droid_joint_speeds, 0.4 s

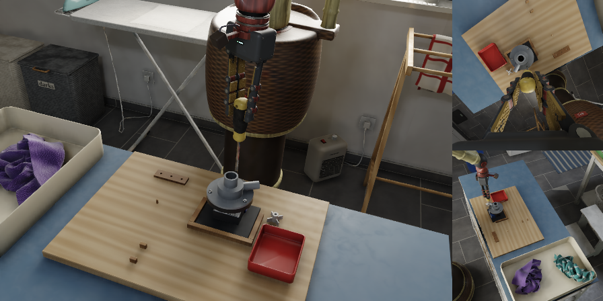R joints -18 11 29 97 -3 41 -138, 554 161 295, 5 -2 -100, -37 -93 0, 31. Torso joints 413. Camera 1292 459 759, -74 -33 -59, -44 90 4

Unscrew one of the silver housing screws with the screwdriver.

[-0.02, 0.08, -0.02, -0.12, -0.03, 0.16, 2.23, 1.00, 0.000]
